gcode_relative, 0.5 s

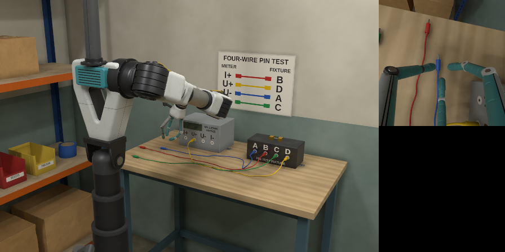R 614 153 76, 7 46 -89, 94 -33 -10, 28, tips 0 -21 199, 17 10 199, -17 10 199. Base. Camera -990 -990 716, 81 51 -28, 53 -85 0

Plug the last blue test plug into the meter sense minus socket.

G91 G1 X-2.6 Y5.9 Z-14.1 A0.2 B-0.3 C11.2 S27.3
